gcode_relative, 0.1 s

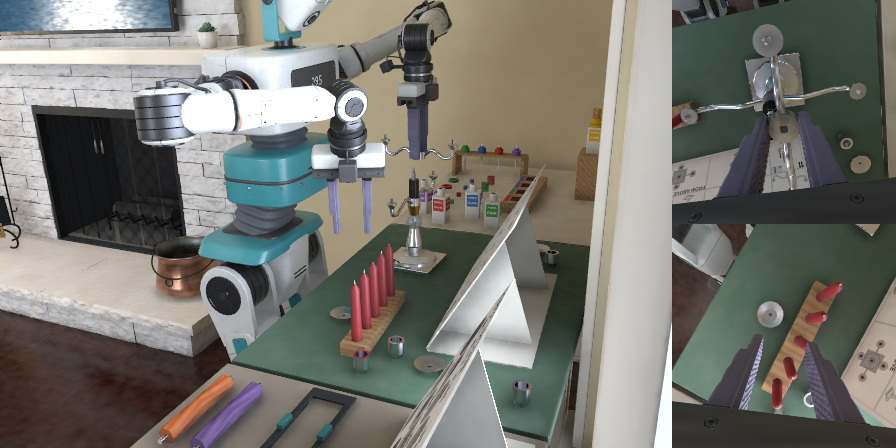R 338 -235 1000, -10 24 -97, 92 39 0, 46. L 339 131 1060, 0 1 -100, 5 100 1, 31. Base. Camera 857 -1291 1426, -44 83 -34, 89 45 -5

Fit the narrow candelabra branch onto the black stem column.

T2 G91 G1 X-1.4 Y-4.6 Z-2.7 A0.0 B0.0 C0.0 S20.6
